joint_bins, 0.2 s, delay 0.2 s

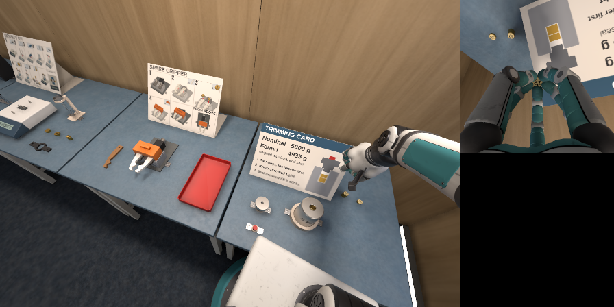R joints -3 -7 131 -1 32 -22, 513 25 210, 40 1 -92, 82 43 37, 14, tips 0 -14 146, 14 -5 147, 9 12 147, -9 13 146, -14 -5 147. Torso joints 593. Base. Camera 5 223 750, 52 29 -80, 49 -87 0

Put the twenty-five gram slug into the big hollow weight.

106 140 118 127 153 142 0 128 128 128 128 128 128 128 128 128 128 128 128 128 128 128 128 128 128 128
